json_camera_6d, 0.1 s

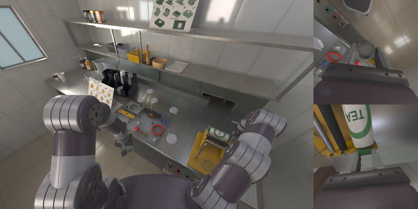R 554 241 758, 0 71 70, 52 -60 61, 33. L -184 272 660, 0 71 70, -99 7 -7, 57. Base. Camera 882, 0 -72 -69
{"right": {"position": [0.554, 0.241, 0.758], "rotation": [-0.856, -0.364, 0.368, 0.518, -0.599, 0.611], "gripper": 0.033}, "left": {"position": [-0.184, 0.272, 0.660], "rotation": [0.101, 0.697, -0.709, -0.995, 0.071, -0.072], "gripper": 0.057}, "base": [0.000, 0.000, 0.000]}

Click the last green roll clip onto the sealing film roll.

{"right": {"position": [0.553, 0.251, 0.765], "rotation": [-0.856, -0.363, 0.369, 0.517, -0.590, 0.620], "gripper": 0.001}, "left": {"position": [-0.184, 0.271, 0.661], "rotation": [0.101, 0.696, -0.710, -0.995, 0.071, -0.072], "gripper": 0.053}, "base": [0.000, 0.000, 0.000]}
